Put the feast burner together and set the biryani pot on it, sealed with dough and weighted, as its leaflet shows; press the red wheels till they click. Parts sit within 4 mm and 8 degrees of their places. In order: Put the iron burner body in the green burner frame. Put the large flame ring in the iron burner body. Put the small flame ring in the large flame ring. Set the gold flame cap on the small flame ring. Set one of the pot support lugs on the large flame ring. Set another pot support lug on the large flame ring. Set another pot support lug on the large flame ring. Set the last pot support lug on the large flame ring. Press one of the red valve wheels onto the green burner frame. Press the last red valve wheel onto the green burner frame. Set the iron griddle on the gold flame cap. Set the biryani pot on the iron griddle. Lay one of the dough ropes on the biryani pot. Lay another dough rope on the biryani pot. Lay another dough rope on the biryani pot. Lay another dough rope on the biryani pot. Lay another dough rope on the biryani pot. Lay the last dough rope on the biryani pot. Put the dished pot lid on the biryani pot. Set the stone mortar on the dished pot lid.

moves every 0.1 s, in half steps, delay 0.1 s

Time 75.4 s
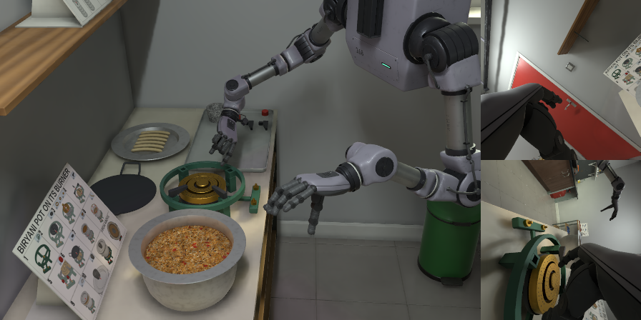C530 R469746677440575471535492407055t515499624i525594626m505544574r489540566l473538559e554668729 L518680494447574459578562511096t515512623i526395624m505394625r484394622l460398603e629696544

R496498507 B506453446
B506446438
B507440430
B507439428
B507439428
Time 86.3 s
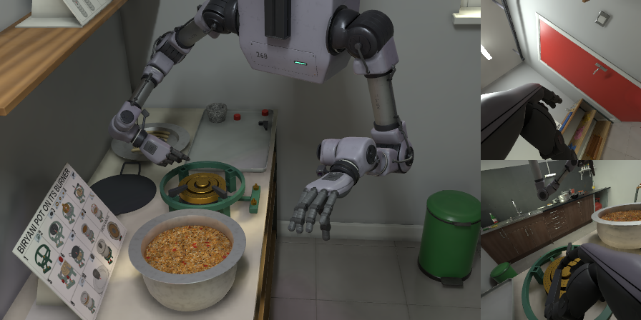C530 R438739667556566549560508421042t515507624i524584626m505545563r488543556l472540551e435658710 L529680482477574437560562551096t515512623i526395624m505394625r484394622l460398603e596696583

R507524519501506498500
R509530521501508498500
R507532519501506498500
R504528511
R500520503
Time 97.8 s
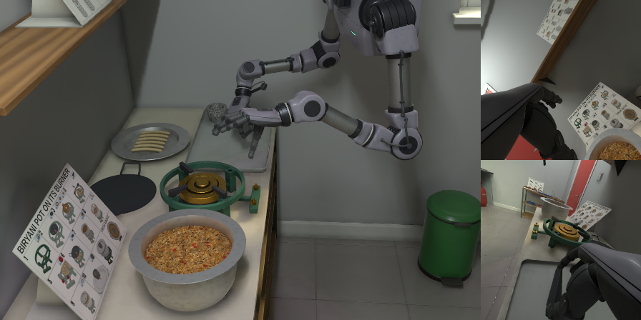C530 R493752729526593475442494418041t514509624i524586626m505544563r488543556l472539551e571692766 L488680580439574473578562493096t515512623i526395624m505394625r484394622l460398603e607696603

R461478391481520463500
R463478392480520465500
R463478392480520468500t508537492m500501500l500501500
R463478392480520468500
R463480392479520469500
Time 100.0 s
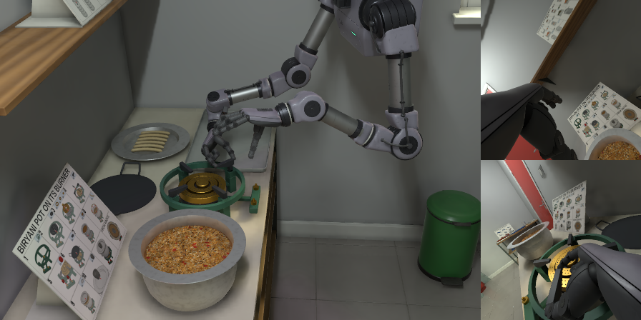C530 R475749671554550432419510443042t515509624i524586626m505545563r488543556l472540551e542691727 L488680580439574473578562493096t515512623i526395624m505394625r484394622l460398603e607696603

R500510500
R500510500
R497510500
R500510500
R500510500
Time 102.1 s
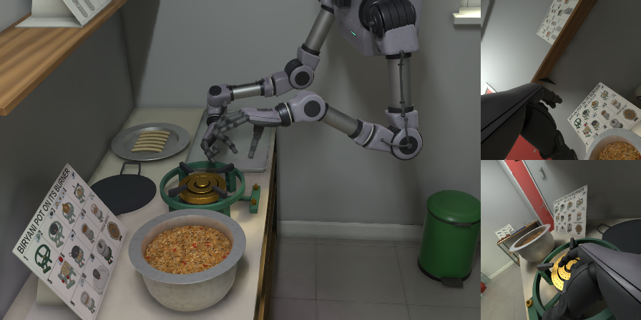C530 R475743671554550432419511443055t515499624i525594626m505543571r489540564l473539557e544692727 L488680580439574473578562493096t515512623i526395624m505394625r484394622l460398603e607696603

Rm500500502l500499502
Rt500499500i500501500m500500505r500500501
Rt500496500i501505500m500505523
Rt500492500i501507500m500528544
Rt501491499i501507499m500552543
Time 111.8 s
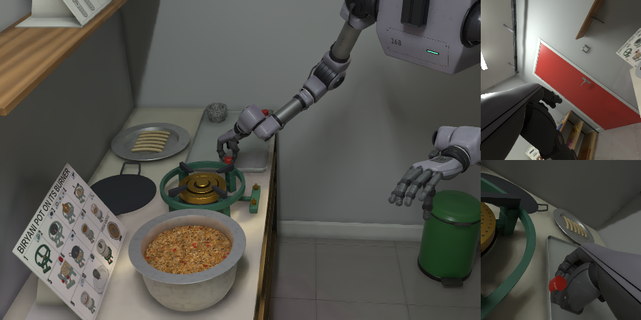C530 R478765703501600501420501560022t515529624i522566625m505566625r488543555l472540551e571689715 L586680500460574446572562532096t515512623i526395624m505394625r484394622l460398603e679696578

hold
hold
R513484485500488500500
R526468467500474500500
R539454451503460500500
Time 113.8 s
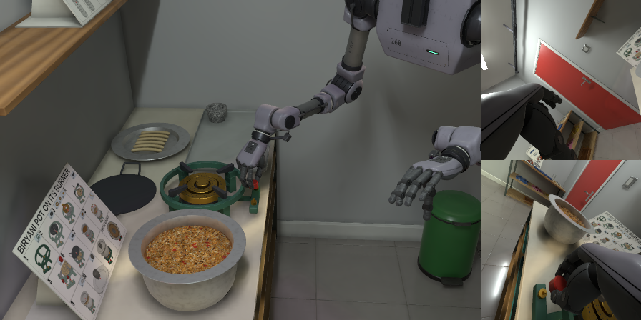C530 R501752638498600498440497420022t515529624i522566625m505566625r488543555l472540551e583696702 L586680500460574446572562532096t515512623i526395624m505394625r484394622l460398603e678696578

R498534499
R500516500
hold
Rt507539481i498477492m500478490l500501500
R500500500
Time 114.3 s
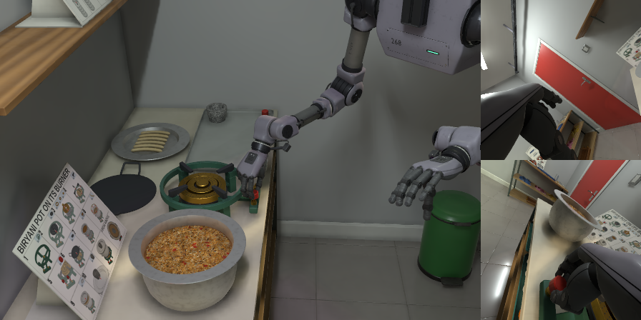C530 R501760638499600498441497419022t515529624i522566625m505566625r488543555l472540551e583696699 L586680500460574446572562532096t515512623i526395624m505394625r484394622l460398603e679696578

hold
hold
R500502500502500501500
R498504499504500501500
R498508499506500500500
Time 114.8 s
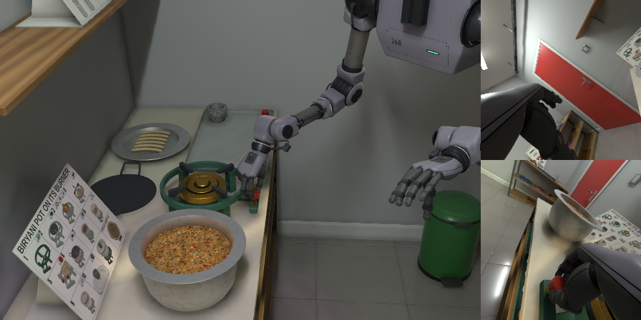C530 R501760638498600498441498419022t517529624i522566625m505565625r488543555l472540551e583696699 L586680500460574446572562532096t515512623i526395624m505394625r484394622l460398603e679696578

R500510500t503540480i498477491m500480490
R500512500
R500512500
R500512500
R500508500
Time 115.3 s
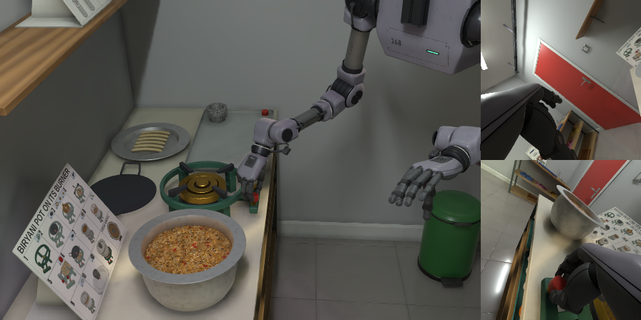C530 R501763638499600501441500419022t516529624i522566625m505565625r488543555l472540551e583697696 L586680500460574446572562532096t515512623i526395624m505394625r484394622l460398603e679696578

hold
hold
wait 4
R500500503
hold
hold
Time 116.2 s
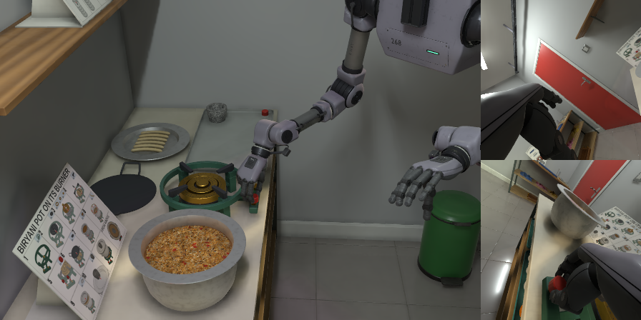C530 R501764638498600501441500419022t516529624i522566625m505566625r488543555l472540551e583697696 L586680500460574446572562532096t515512623i526395624m505394625r484394622l460398603e679696578

Rt503539481
R502506501
R502512501
R502516501
R502520501
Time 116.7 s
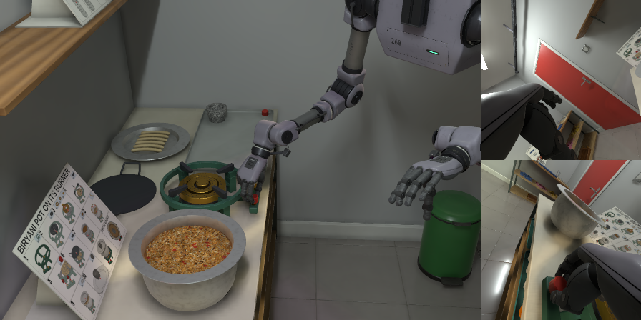C530 R501764638498600500441499419022t515529624i522565625m505565624r488543555l472540551e583697696 L586680500460574446572562532096t515512623i526395624m505394625r484394622l460398603e679696578

R502526504t506541479i498479492m500481491
R502530504
R502532504
R503534505
hold
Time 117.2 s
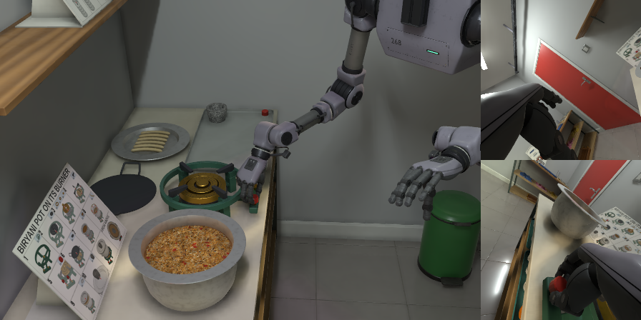C530 R500765637498600500441498419022t516526624i522562624m505563622r488543555l472540551e583697695 L586680500460574446572562532096t515512623i526395624m505394625r484394622l460398603e679696578

hold
R505522507
R505514507t503534487i499487496m500488497
R502512507t501512497i500495499m500495499
R502512507t500499500i500499500m500499500
Rt500499500i500500499m500500499
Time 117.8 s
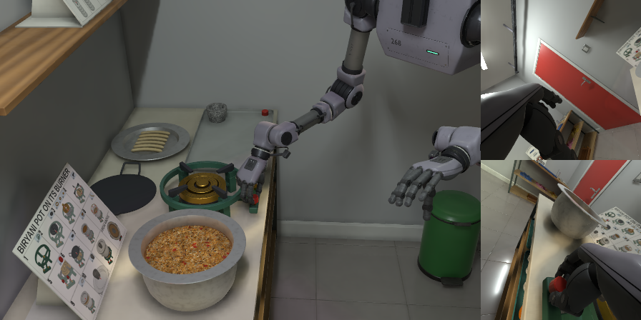C530 R500765637498600500441499419023t516525624i522563624m505563622r488543555l472540551e583697695 L586680500460574446572562532096t515512623i526395624m505394625r484394622l460398603e679696578

R503506505
R503482505t500499500i500500499m500500499
R506458505t500497500i500502500m500502500
R517438504500500503500t500493500i501508501m500508501r500498504l500499503
R531432500500498506500t500493500i501511501m500512502r500497506l501498505
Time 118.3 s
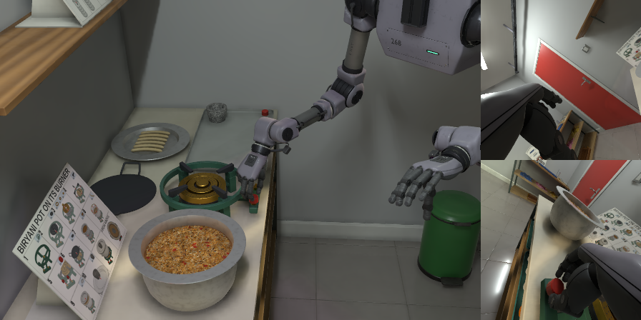C530 R501760638498600501441499419030t516522624i522567624m505567622r488543555l472540551e583697697 L586680500460574446572562532096t515512623i526395624m505394625r484394622l460398603e679696578

R535442499499498507500t499495500i501508501m500509502r500497507l501498506
R531452497499500507500t499498500m500503501r500499506l500499505
R521472500r500500504l500499503
R511486499r500501503
R503496500500498500500l500500501
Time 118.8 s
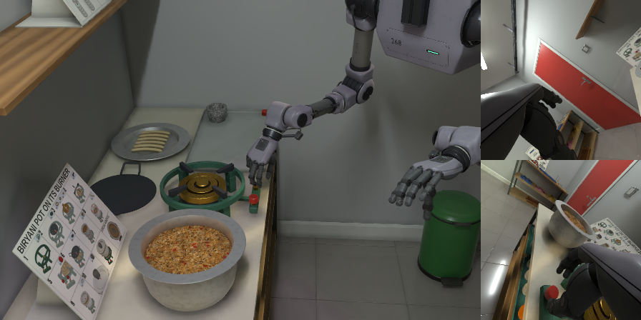C530 R509747638493600501442496419046t515516624i523577625m505577625r489540565l473538559e593696701 L586680500460574446572562532096t515512623i526395624m505394625r484394622l460398603e679696578

Rr500500501l500500501
hold
hold
B500498497
B500491489
B500482478
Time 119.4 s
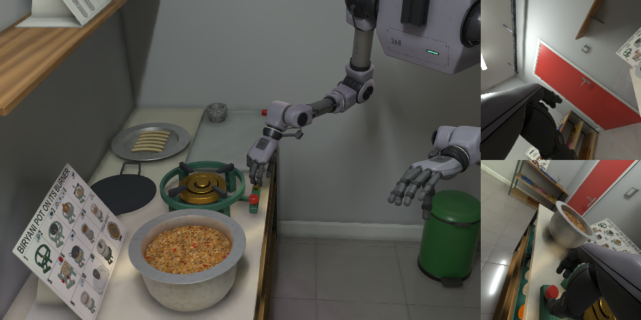C530 R509747639493600501442496419046t515516624i523577625m505577625r489540566l473538560e593696702 L585680501460574446572562532096t515512623i526395624m505394625r484394622l460398603e678696578

B500472467
B500463456
B499456446
B499449438
B498445433
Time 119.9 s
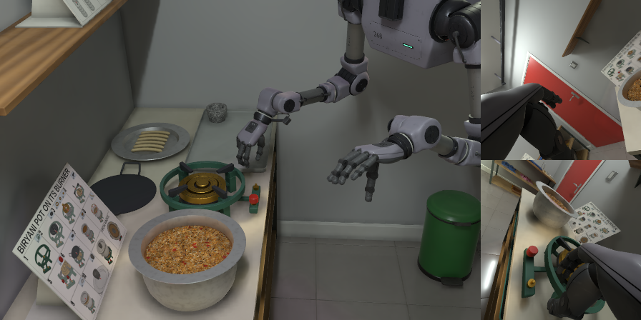C530 R499747674493600502430496429046t515516624i523577625m505577625r489540566l473538560e592696720 L552680525452574453576562520096t515512623i526395624m505394625r484394622l460398603e659696586

B498441428
R502500501 B498439425
B497437423
B497436422
B497438425
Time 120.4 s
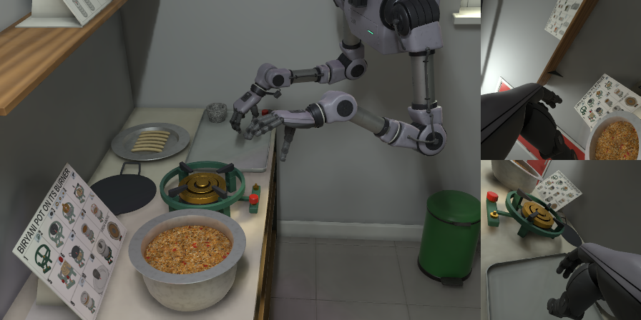C530 R495747738494600504413496451046t515516624i523577625m505577625r489540566l473538560e597696755 L505680580441574469579562498096t515512623i526395624m505394625r484394622l460398603e626696608

B498441428
B498447435
B499453441
B499459450
B499468460
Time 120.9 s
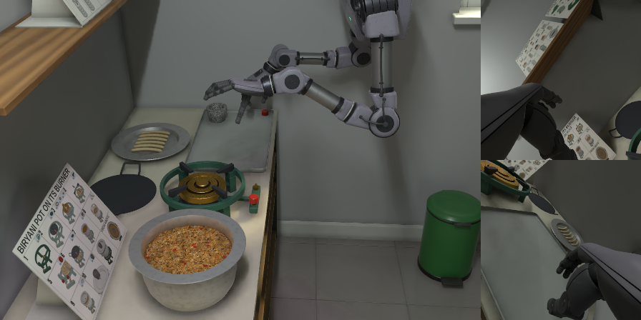C530 R509747798495600505403496476046t515516624i523577625m505577625r489540566l473538560e614696790 L477680643435574486575562477096t515512623i526395624m505394625r484394622l460398603e598696641

B500476470
B500485481
hold
hold
hold
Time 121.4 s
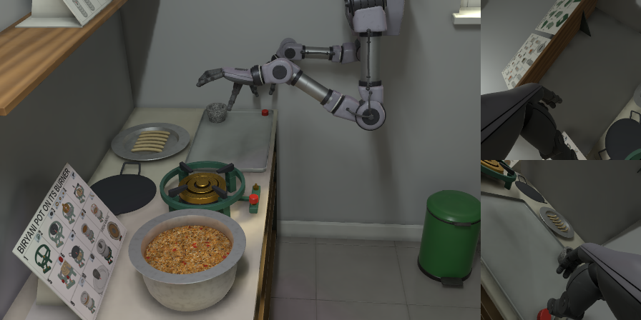C530 R515747811495600506402496483046t515516624i523577625m505577625r489540566l473538560e619696797 L473680659434574490574562473096t515512623i526395624m505394625r484394622l460398603e593696649

hold
hold
hold
hold
R501516517506500500500
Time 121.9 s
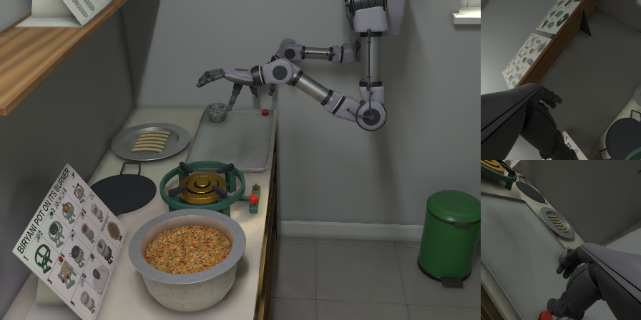C530 R515747810495600506402496482046t515516624i523577625m505577625r489540566l473538560e619696796 L473680658434574490574562473096t515512623i526395624m505394625r484394622l460398603e594696648

R503536537511502499500
R504550554516502500500
R505556562518502500500
R505550556518502500500
R504542545516502500500
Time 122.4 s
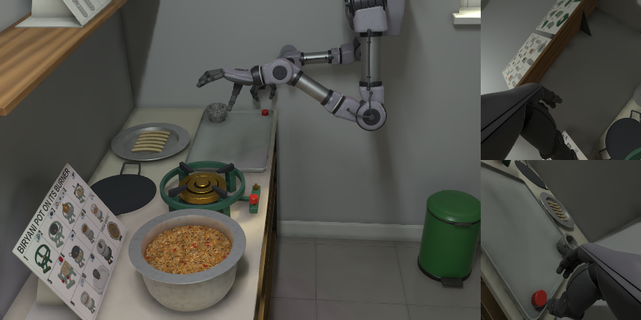C530 R516759824496598519401499484046t515516624i523577625m505577625r489540566l473538560e617695800 L473680658434574490574562473096t515512623i526395624m505394625r484394622l460398603e594696648

R502526525510502501500
R501512511
R500504506
R500500503
hold
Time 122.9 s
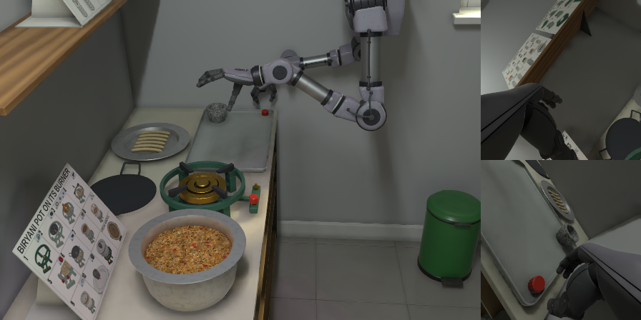C530 R516763828496597524401500485046t515516624i523577625m505577625r489540566l473538560e617695801 L473680658434574490574562473096t515512623i526395624m505394625r484394622l460398603e594696648

hold
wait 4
R500500497
hold
hold
hold
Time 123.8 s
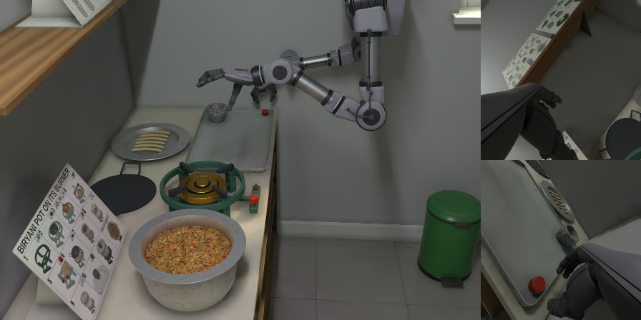C530 R516763828496597524401500485046t515516624i523577625m505577625r489540566l473538560e617696801 L473680658434574490574562473096t515512623i526395624m505394625r484394622l460398603e594696648

R502520486
R504540474
R504546474501500498500
R504540485t500502500i500499500
R502528494t500505500i500496500m500496500
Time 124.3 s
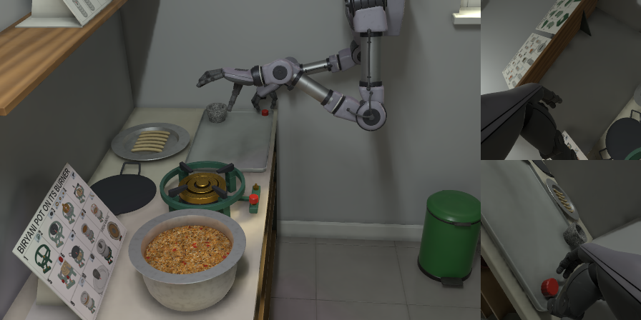C530 R517771823497597524401500485046t515516624i523577625m505577625r489540566l473538560e615697796 L473680658434574490574562473096t515512623i526395624m505394625r484394622l460398603e594696648

R501518498i500496500
R500510500t500504500i500496500m500496500
Rt500503500i500496500m500496500
Rt500503500i500496500
Rt500503500i500496500m500496500
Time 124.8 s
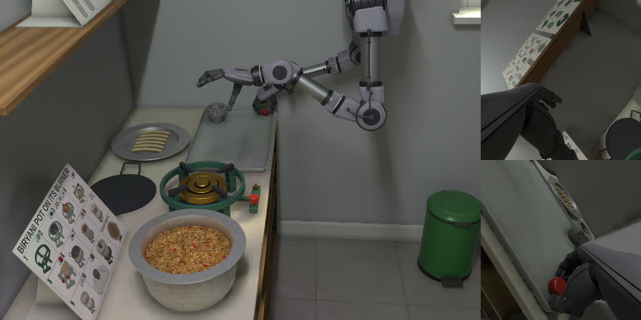C530 R517774823497597524401501485033t515523624i523570625m505571625r489540566l473538560e613697794 L473680658434574490574562473096t515512623i526395624m505394625r484394622l460398603e594696648

Rt500503500i500496500m500496500
Rt500503500i500496500
Rt500499500i500496500m500496500
Rt501506499i500498499m500498499
Rt502524493i499490497m500491496r500500498l500500498
Rt504539484i499483494m500484493r500500497
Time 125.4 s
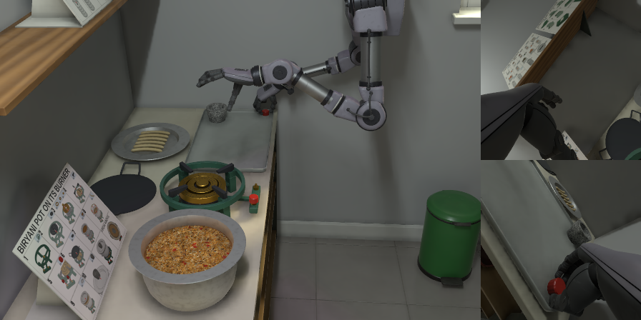C530 R517774823497597524401501485027t515524624i522565625m505566625r489540566l473538560e613697794 L473680658434574490574562473096t515512623i526395624m505394625r484394622l460398603e594696648

R500496500t505541481i498480493m500481492r500500497l500500497
R500478500i498478492m500479491r500500497
R504456498500498500500r500500497l500500498
R520446486500492500500r500500497l500500498
R540444468499486502500r500500497l500500498
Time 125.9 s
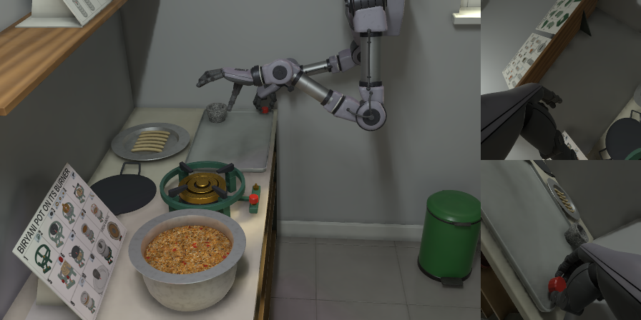C530 R517769823496597524401500484023t514528624i522565625m505566625r489540561l473538556e616697795 L473680658434574490574562473096t515512623i526395624m505394625r484394622l460398603e594696648

R563456451499480502500
R579466438497474500500t506540481r500501497l500501498
R585476431497472500500
R587480432497472500500
R588482430496470499500r500501499l500501498
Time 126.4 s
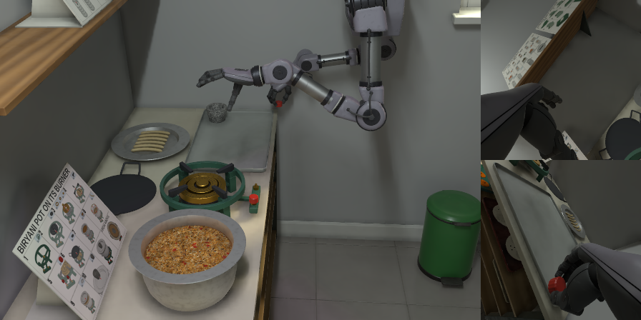C530 R534758809491597522406499465023t514528624i522565625m505566625r488541557l473538553e636691791 L473680658434574490574562473096t515512623i526395624m505394625r484394622l460398603e594696648

R587484432497472497500
R580486437496474499500
R575488440494476498500
R560490454494482498500
R544492467496486499500
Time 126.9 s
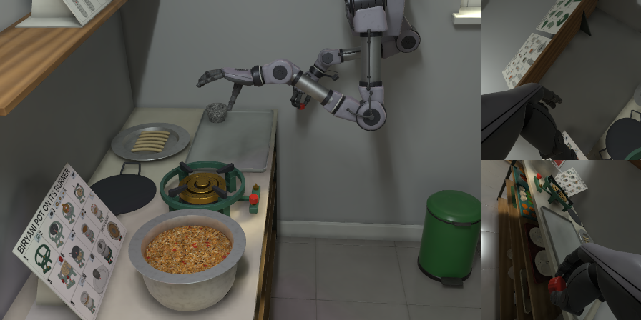C530 R556753791487598517418499443023t514528624i522565625m505566625r488542556l472539551e655680781 L473680658434574490574562473096t515512623i526395624m505394625r484394622l460398603e594696648

R527496481
R513500490498496499500
R504500495
hold
hold
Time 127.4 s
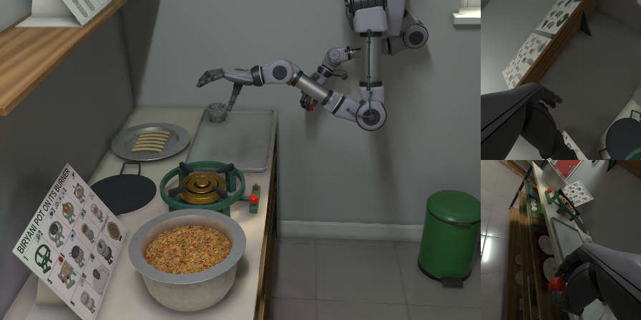C530 R563752786486598514423498437023t514528624i522565625m505566625r488542556l472539551e659676778 L473680658434574490574562473096t515512623i526395624m505394625r484394622l460398603e594696648

B500501501
B502504506
B507510516
B512518528
B516525539
B520531549
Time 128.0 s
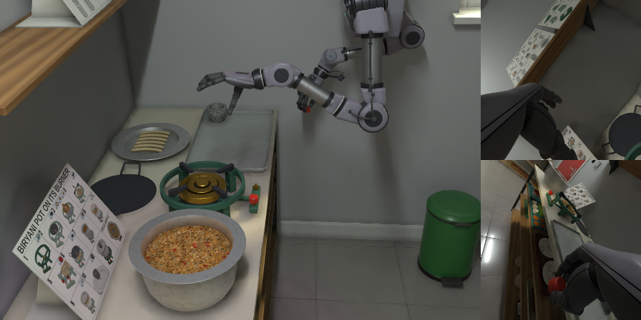C530 R557752780486598513426498433023t514528624i522565625m505566625r488542556l472539551e654676776 L473680648434574487575562476096t515512623i526395624m505394625r484394622l460398603e594696644

B523537557
B525542565
B527546572
B529549576
B530550578
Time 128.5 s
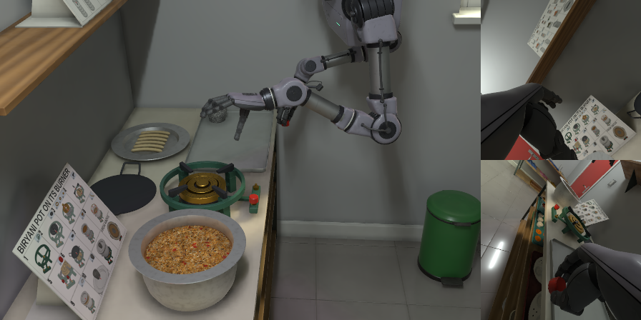C530 R533752748483598510442498418023t514528624i522565625m505566625r488542556l472539551e628676766 L480680601439574473578562493096t515512623i526395624m505394625r484394622l460398603e599696623

B529550577
B528549575
B528547572
B526543568
B523538561
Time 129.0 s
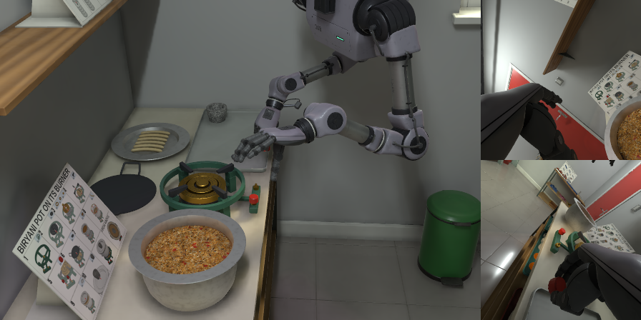C530 R511752694481598504471498404023t514528624i522565625m505566625r488542556l472539551e594676739 L507680538450574455576562518096t515512623i526395624m505394625r484394622l460398603e615696596

B521534553
B518529544
B514521534
B509513522
B504506510
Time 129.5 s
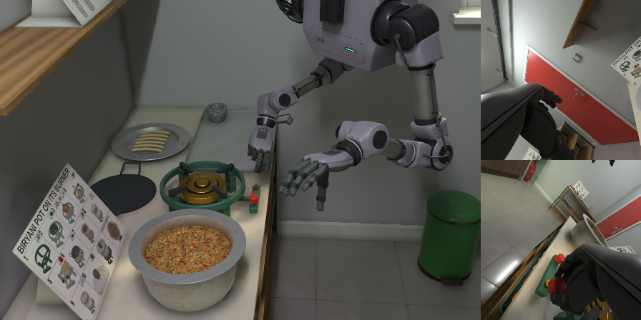C530 R507752664481598501488498401023t514528624i522565625m505566625r488542556l472539551e582676724 L530680509459574447572562531096t515512623i526395624m505394625r484394622l460398603e625696586

hold
hold
hold
hold
hold
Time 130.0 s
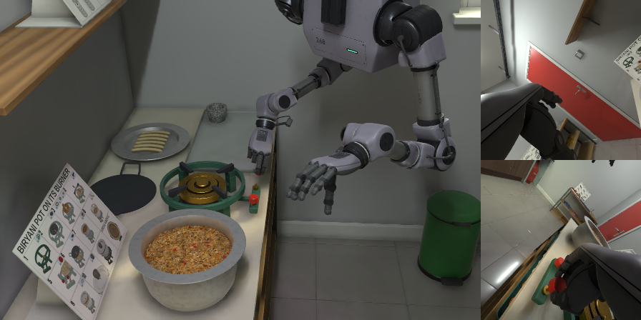C530 R507752663481598501489498401023t514528624i522565625m505566625r488542556l472539551e582676724 L532680508460574447572562532096t515512623i526395624m505394625r484394622l460398603e625696586

hold
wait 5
R498502499
R488518490505500504500
R479534482508498506500
R480538483506498505500
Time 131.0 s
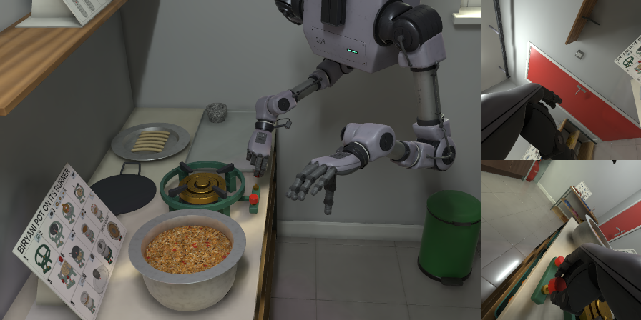C530 R505755661479598503489500401023t514528624i522565625m505566625r488542556l472539551e582677722 L532680508460574447572562532096t515512623i526395624m505394625r484394622l460398603e625696586

R490532494
R497520500
hold
hold
hold
hold
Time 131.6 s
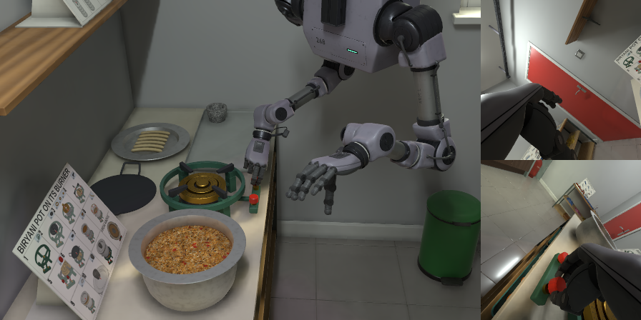C530 R503760660477597504489502401023t514528624i522565625m505566625r488542556l472539551e579681717 L532680508460574447572562532096t515512623i526395624m505394625r484394622l460398603e625696586

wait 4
R499500502502500501500
R500504500504500501500
R500508500506500500500
R500510500
R500510500
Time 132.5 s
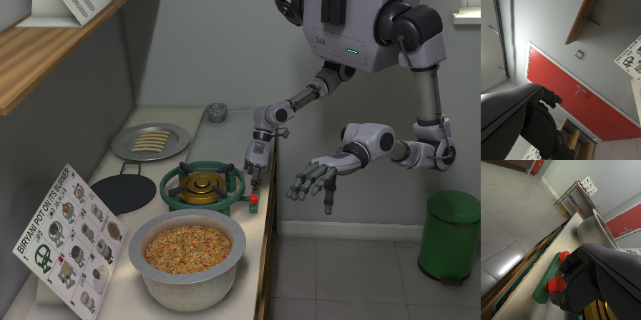C530 R503762660477597507489505401023t514528624i522565625m505566625r488542556l472539551e580682715 L532680508460574446572562532096t515512623i526395624m505394625r484394622l460398603e625696586

R500510500
R500510500
hold
hold
hold
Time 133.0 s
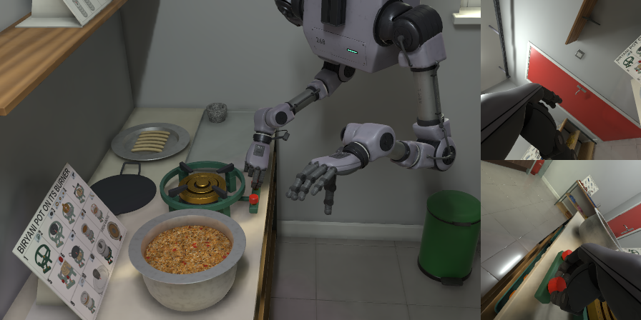C530 R503763660477597507489505401023t514528624i522565625m505566625r488542556l472539551e579682715 L532680508460574447572562532096t515512623i526395624m505394625r484394622l460398603e625696586

R500502500
R500508500t507540481m500479490r500501500l500501500
R500512500
R500518500
R500522500
R500524503t504541480i498480492m500482492
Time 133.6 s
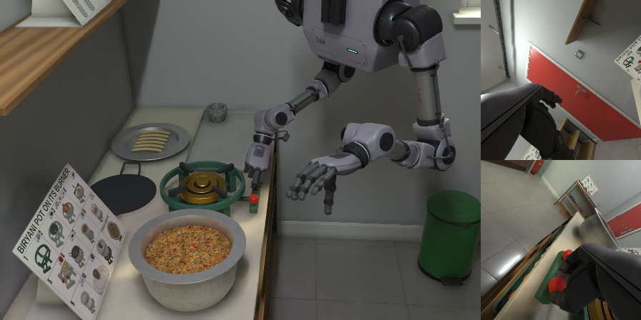C530 R503764660477597507489504401022t516528624i522564624m505565624r488543556l472540551e579682715 L532680508460574446572562532096t515512623i526395624m505394625r484394622l460398603e625696586

R500526503
R500528503
R499528502
R497528503
hold
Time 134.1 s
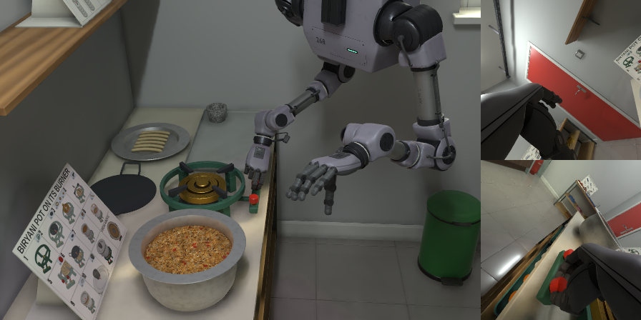C530 R504765660477597506489504401021t515527624i522562623m505564622r488543556l472540551e579682714 L532680508460574447572562532096t515512623i526395624m505394625r484394622l460398603e625696586

hold
R499516504
R499510504t504533487i499487496m500488496
R497508503t501511497i500495499m500495499
R497506503t500499500i500499500m500499500
